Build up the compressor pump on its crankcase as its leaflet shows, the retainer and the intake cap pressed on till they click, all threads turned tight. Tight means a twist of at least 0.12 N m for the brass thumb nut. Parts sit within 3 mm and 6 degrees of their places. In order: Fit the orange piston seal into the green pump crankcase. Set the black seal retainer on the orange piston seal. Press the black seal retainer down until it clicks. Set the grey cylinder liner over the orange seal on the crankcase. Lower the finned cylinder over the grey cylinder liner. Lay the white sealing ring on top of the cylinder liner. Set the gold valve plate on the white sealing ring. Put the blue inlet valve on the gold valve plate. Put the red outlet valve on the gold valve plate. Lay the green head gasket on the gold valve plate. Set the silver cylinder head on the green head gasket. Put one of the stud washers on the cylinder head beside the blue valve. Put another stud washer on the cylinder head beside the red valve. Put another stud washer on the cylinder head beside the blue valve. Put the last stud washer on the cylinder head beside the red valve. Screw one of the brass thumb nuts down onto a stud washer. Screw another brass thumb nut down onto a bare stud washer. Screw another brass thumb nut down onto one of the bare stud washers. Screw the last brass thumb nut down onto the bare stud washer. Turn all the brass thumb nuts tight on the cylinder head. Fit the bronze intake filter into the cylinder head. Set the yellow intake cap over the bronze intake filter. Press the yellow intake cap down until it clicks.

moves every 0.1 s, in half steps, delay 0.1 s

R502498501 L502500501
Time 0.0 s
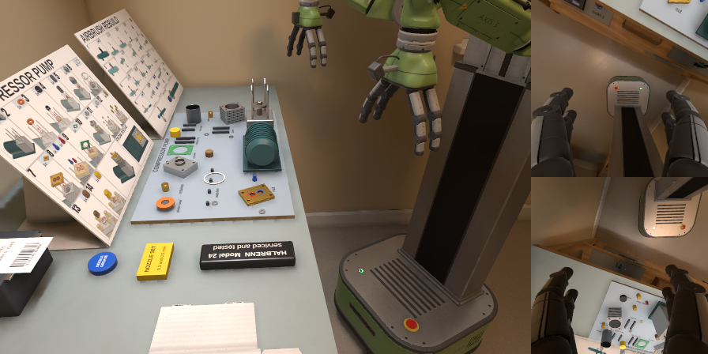C533 R532573534500600500544500410126t518426647i518574647m482574647r482426647e597533500 L563573401500600500456500590126t518574647i518426647m482426647r482574647e636531411

hold
R503500499 L503500499
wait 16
R502492501 L502492501
R502478501e500480500 L502478501e500480500
R503464499e500466500 L502464501e500466500
R500454500e500458500 L500454500e500458500
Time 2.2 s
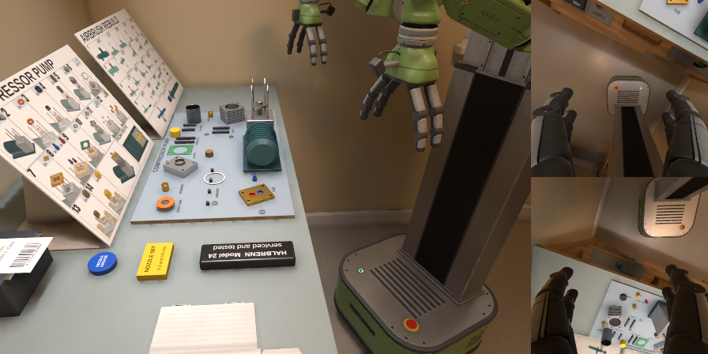C533 R532569534500600500544500410126t518426647i518574647m482574647r482426647e597529500 L563569402500600500456500590126t518574647i518426647m482426647r482574647e636527411

R500460500e500460500 L503460499e500460500
R502470501e500468500 L503472499e500468500
hold
hold
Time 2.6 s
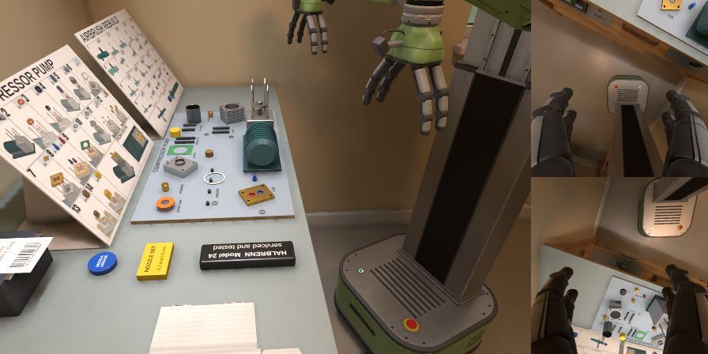C533 R532563535500600500544500410126t518426647i518574647m482574647r482426647e597523500 L563563401500600500456500590126t518574647i518426647m482426647r482574647e636521411

L500498500
hold
hold
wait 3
R490496492500502500500t500505500i500495500m500495500r500505500 L500496496500488500500t500494500i500506500m500506500r500494500
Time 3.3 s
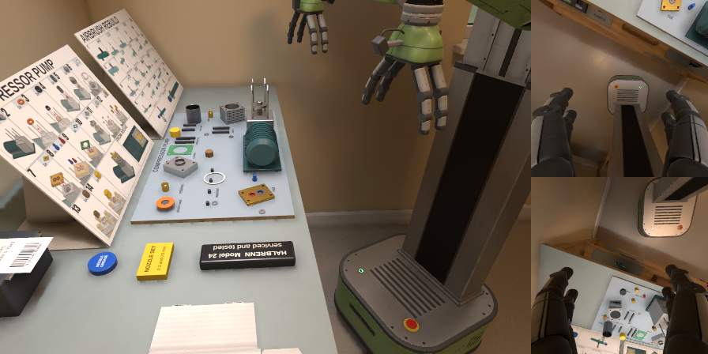C533 R532563534500600500544500410126t518426647i518574647m482574647r482426647e597523500 L562563402500600500456500590126t518574647i518426647m482426647r482574647e636521411

R475494481500504500500t500511500i500489500m500489500r500511500 L495492491500472500500t500489500i500511500m500511500r500489500
R454488466500508500500t500511500i500489500m500489500r500511500 L489484485500446500500t500489500i500512500m500512500r500488500
R434484451500512500500t500510499i500489499m500489499r500511499 L486478477500422500500t500491500i500511500m500511500r500489500
R502500501500500500500t500507500i500489500m500489500r500511500 L502500501500500500500t500493500i500511500m500511500r500489500
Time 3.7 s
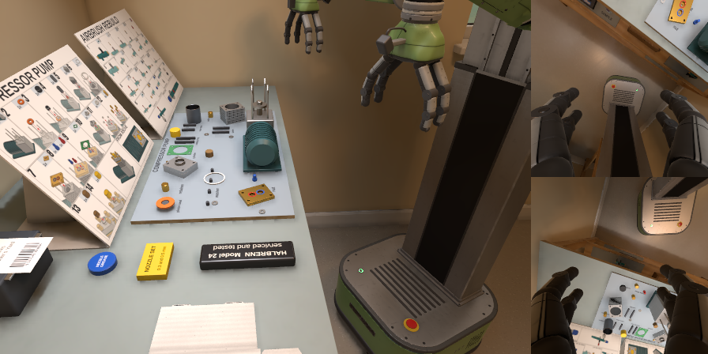C533 R527562531500600500541500409109t518437647i518563647m482563647r482437647e594523501 L561561400500600500441500581109t518563647i518438647m482438647r482562647e634521411

R504500500t500505500i500489500m500489500r500511500 Lt500494500i500511500m500511500r500489500
Rt500505500i500488500m500488500r500512500 Lt500495500i500511500m500511500r500489500
Rt500506500i500489498m500489498r500511498 Lt500494499i500511498m500511498r500489498
Rt500508500i500489494m500489494r500511494 Lt500493500i500511494m500511494r500489494
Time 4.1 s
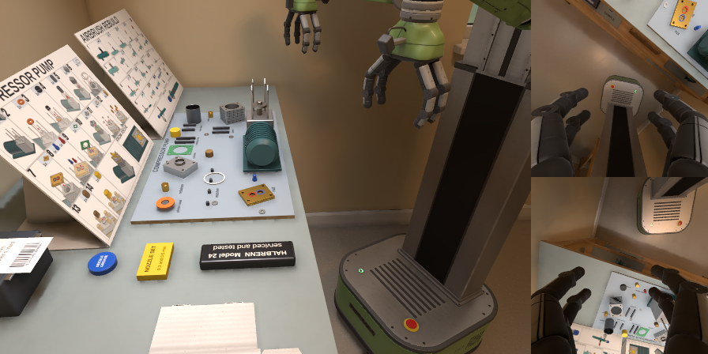C533 R527562531500600500541500409088t518445647i518549647m482549647r482451647e594523501 L561561400500600500440500580088t518555647i518451647m482451647r482549647e634521411

Rt500508500i500488488m500488488r500512488 Lt500492500i500512489m500512489r500488489
Rt500509498i500487486m500487486r500513486 Lt500491498i500513486m500513486r500487486
Rt500509494i500496493m500496493r500504493 Lt500491494i500504493m500504493r500496493
Rt500509491i500497495m500497495r500503495 Lt500491491i500503494m500503494r500497494
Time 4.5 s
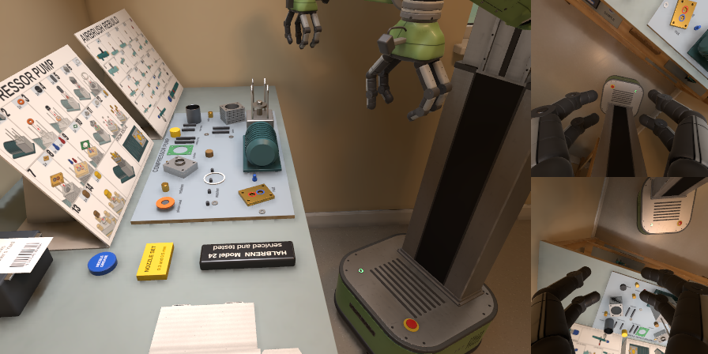C533 R527562531500600500541500409061t518456646i518533634m482533634r482467634e594523501 L561561400500600500440500580061t518544646i518467634m482467634r482533634e634521411

Rt500510489i500498498m500498498r500502498 Lt500491488i500502497m500502497r500498497
Rt500513492i500494498m500494498r500506498 Lt500487492i500506498m500506498r500494498
Rt500520496i500479490m500479490r500521490 Lt500480496i500522490m500522490r500478490
Rt500498500i500500499m500500499r500500499 Lt500502501i500500499m500500499r500500499
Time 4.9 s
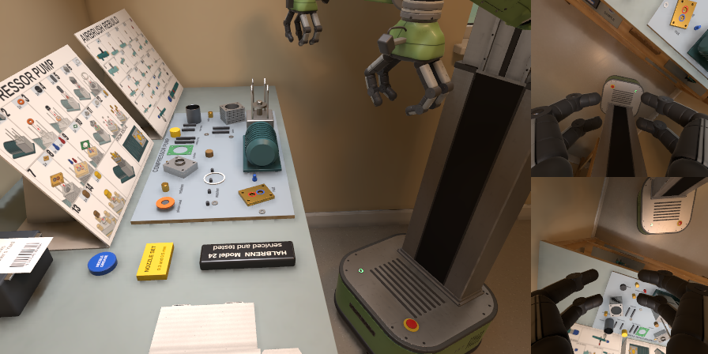C533 R527562531500600500541500409043t518470634i518529631m482529631r482471631e594523501 L561561400500600500440500580043t518530634i518471631m482471631r482529631e634521411

R500498500t500496497i500505501m500505501r500495501 L502498501500498500500t500504497i500495501m500495501r500505501
R490498504500502500500t500502496i500502504m500502504r500498504 L499494497500486500500t500497496i500498504m500498504r500502504
R475498513t500503497i500502502m500502502r500498502 L496488494500470500500t500497497i500498502m500498502r500502502
R451500525500506500500t500498498i500503500m500503500r500497500 L493478486500442500500t500502499i500497501m500497501r500503501
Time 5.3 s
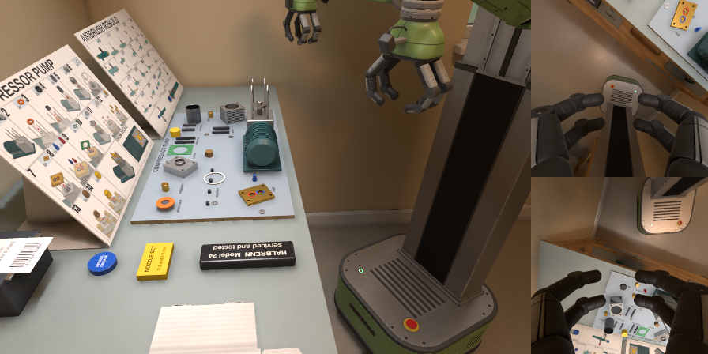C533 R526562532501600500540500408036t518474631i518526630m482526630r482474630e591523503 L561561399500600500435500576036t518526631i518474630m482474630r482526630e633521411

R428500533500508500500t500494500 L488470482500416500500
R413498533499510502500t500496500i500504500m500504500r500496500 L482466475500396500500i500496500m500496500r500504500
R408494524501512503500e419488534 L479468472500388500500
R411488489501514503500e428482518 L478472469500386500500e481492494
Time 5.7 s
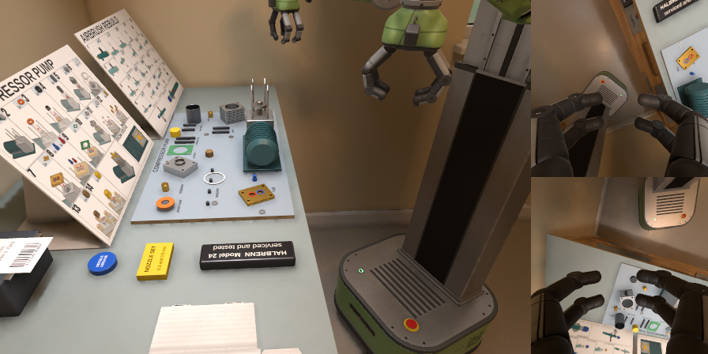C533 R510562538501600499535499406044t518470631i518530630m482530630r482470630e575521510 L558554395500600500403500523044t518531631i518470631m482470631r482530631e628519409

R419482449501516503500 L478474465500384500500
R436478413501514503500 L479478463500384500500
R451474393501514503500 L477482460500384500500
R462474387501514503500 L476488460500384500500
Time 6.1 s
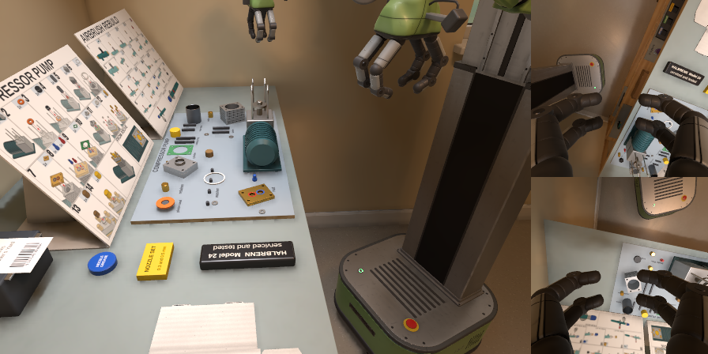C533 R494559526501600500525500403045t518469631i518530631m482530631r482470631e565519507 L552550388500600500418500443045t518531631i518470631m482470631r482530631e621515406

R468476385499514502500 L472492458500386500500
R475478383497512501500 L470494457500384500500
R485480384497512501500 L470498457500384500500
R497480382499512502500 L470498457497384501500
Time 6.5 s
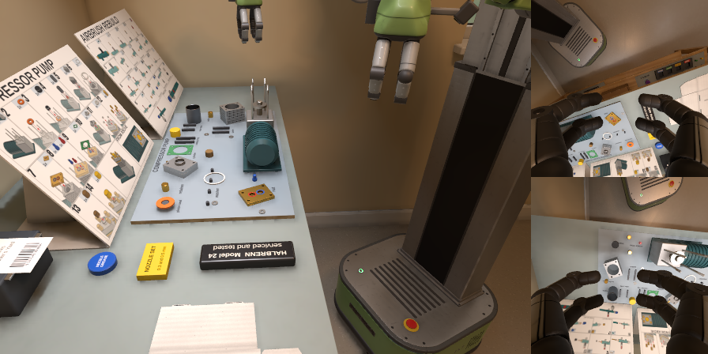C533 R488554502500600500515500401045t518469631i518530631m482530631r482470631e560517500 L546548379501600501487501401045t518531631i518470631m482470631r482530631e613513402

R509482380500514500500 L472498458497386501500
R521484381498514499500 L474498459499392502500
R529486382497512501500 L477498462500402500500
R535486385499512502500 L484498472500426500500
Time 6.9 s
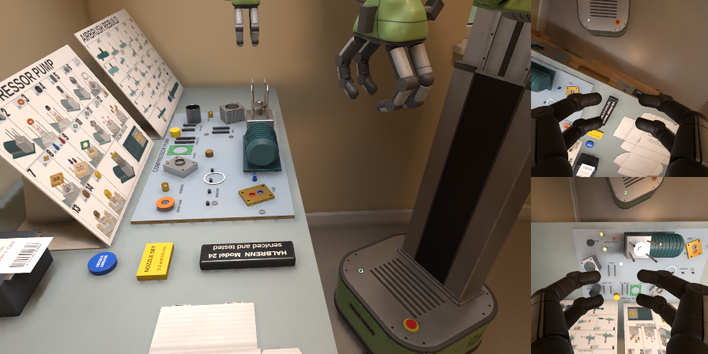C533 R490551477500600500505500400045t518469631i518530631m482530631r482470631e561516491 L539549370500600501562500422045t518531631i518470631m482470631r482530631e605513397

R536486387498512499500 L490498483499452502500
R534488393498512499500 L497498492499476502500
R530490406498510499500
R524494432498508499500
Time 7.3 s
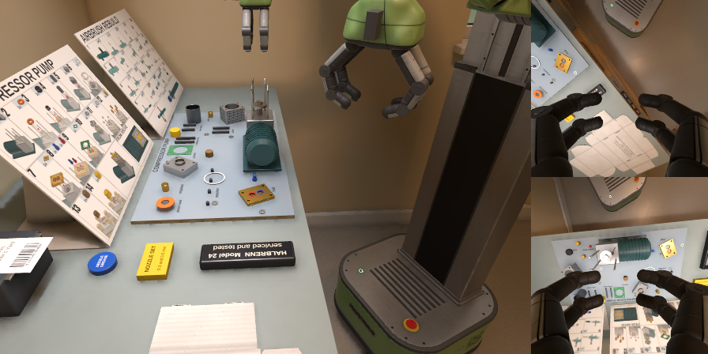C533 R497549453500600501497501400045t518469631i518530631m482530631r482470631e562514483 L537548367500600501583500445045t518531631i518470631m482470631r482530631e603513396

R515494459
R508496482497502501500
hold
hold
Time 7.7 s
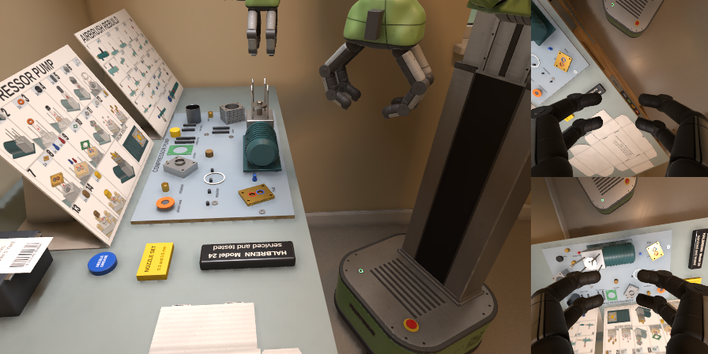C533 R499548445500600500493500400045t518469631i518530631m482530631r482470631e562514481 L537548367500600501583500444045t518531631i518470631m482470631r482530631e603513396

hold
R502498501
hold
L504498502
R504498502
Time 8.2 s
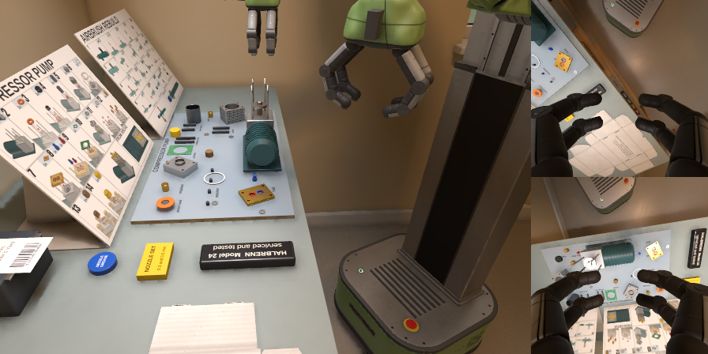C533 R499548445500600500493500400045t518469631i518530631m482530631r482470631e562514481 L537548367500600501583500444045t518531631i518470631m482470631r482530631e603513396

hold
L504498502
hold
hold
B505498494
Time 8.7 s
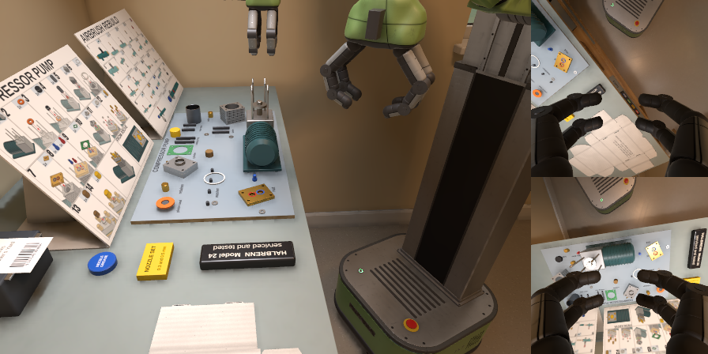C533 R499548446500600500493500400045t518469631i518530631m482530631r482470631e562514481 L538548367500600501583500444045t518531631i518470631m482470631r482530631e604513396

B514496483
B525492470
B534489459
B542486451
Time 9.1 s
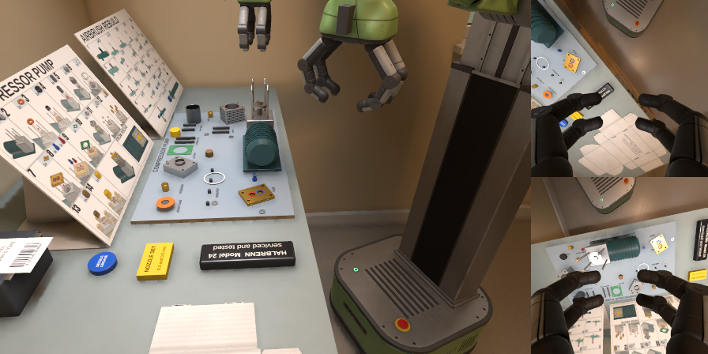C533 R490547454499600500486500401045t518469631i518530631m482530631r482470631e554514485 L523548373499600501578501438045t518531631i518470631m482470631r482530631e589513397

B547484445
B549483441
B549482440
R509494504 B548483442
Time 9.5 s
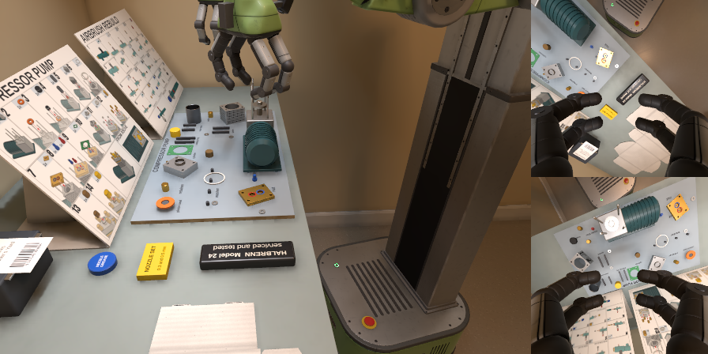C533 R467548477500600500469500405045t518469631i518530631m482530631r482470631e538514497 L485549392501600501567500426045t518531631i518470631m482470631r482530631e557513404

B543485447
B537488455
B529490465
B520493476
